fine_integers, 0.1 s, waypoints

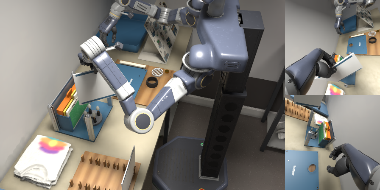R 533 -183 1083, 0 0 -100, 66 75 0, 27, tips 15 25 125, 24 67 125, 6 68 125, -10 40 66, -22 39 60. L 501 198 1222, 2 -4 -100, -47 88 -5, 0, tips 15 -39 124, 23 -54 125, 7 -53 125, -10 -42 56, -22 -42 51. Base. Camera 174 1111 2055, 10 -69 -72, -99 -14 0
53332,-18328,108306,-11159,-29348,14,2709,1524,2531,12456,2412,6701,12499,625,6781,12548,-977,4022,6605,-2154,3881,5956,50075,19838,122244,-7652,30369,-700,0,1490,-3928,12368,2327,-5368,12532,655,-5346,12514,-1008,-4225,5632,-2177,-4165,5127,0,0,0

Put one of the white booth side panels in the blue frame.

53278,-18300,108317,-11261,-29345,-88,2722,1537,2484,12456,2411,6705,12497,623,6786,12545,-983,4116,6548,-2143,3902,5961,51397,17252,122665,-6319,30699,-823,0,1690,-5196,11890,2232,-4683,12232,587,-4690,12200,-958,-4103,5750,-2128,-4122,5159,-4,10,-6
